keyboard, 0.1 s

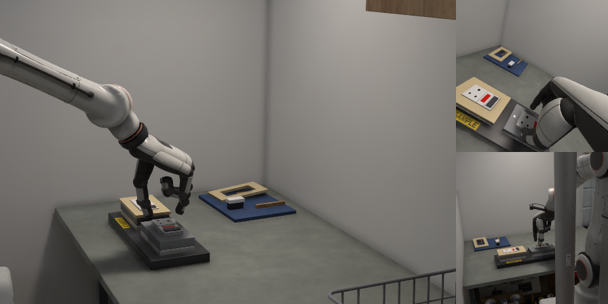R -138 525 1624, -5 99 13, 92 -1 40, 32, tips 21 30 177, 21 104 178, 9 62 97, -14 57 85, -31 56 78. Camera 1485, 0 24 97, 100 -1 0

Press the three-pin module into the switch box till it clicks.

> x1 ring 0 0 1
